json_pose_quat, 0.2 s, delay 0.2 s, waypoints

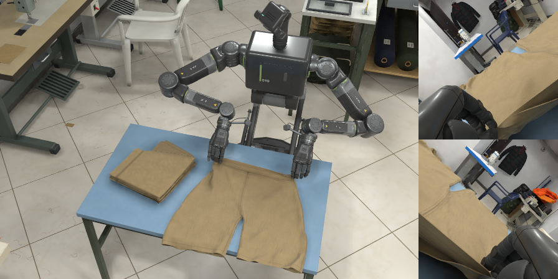R 508 -162 58, 36 -7 -93, 93 6 35, 0, tips 16 40 124, 22 53 126, 3 47 125, -12 47 122, -28 87 110. L 510 174 61, 34 -4 -94, -93 9 -34, 0, tips 18 -49 120, 21 -62 126, 4 -53 124, -12 -51 122, -28 -53 109. Base. Camera 1886 186 1565, -69 -20 -70, -27 96 -1
{"right": {"position": [0.508, -0.162, 0.058], "rotation": [0.155, 0.677, 0.713, 0.100], "gripper": 0.000, "thumb": [0.016, 0.040, 0.124], "index": [0.022, 0.053, 0.126], "middle": [0.003, 0.047, 0.125], "ring": [-0.012, 0.047, 0.122], "little": [-0.028, 0.087, 0.110]}, "left": {"position": [0.510, 0.174, 0.061], "rotation": [0.117, -0.661, 0.730, -0.130], "gripper": 0.000, "thumb": [0.018, -0.049, 0.120], "index": [0.021, -0.062, 0.126], "middle": [0.004, -0.053, 0.124], "ring": [-0.012, -0.051, 0.122], "little": [-0.028, -0.053, 0.109]}, "base": [0.000, 0.000, 0.000]}

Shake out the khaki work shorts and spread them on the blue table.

{"right": {"position": [0.505, -0.163, 0.057], "rotation": [0.153, 0.676, 0.713, 0.103], "gripper": 0.001, "thumb": [0.022, 0.081, 0.097], "index": [0.018, 0.024, 0.111], "middle": [0.006, 0.034, 0.117], "ring": [-0.012, 0.048, 0.122], "little": [-0.028, 0.088, 0.110]}, "left": {"position": [0.509, 0.175, 0.062], "rotation": [0.121, -0.661, 0.729, -0.131], "thumb": [0.021, -0.080, 0.100], "index": [0.020, -0.033, 0.113], "middle": [0.005, -0.045, 0.119]}, "base": [-0.081, 0.000, 0.000]}
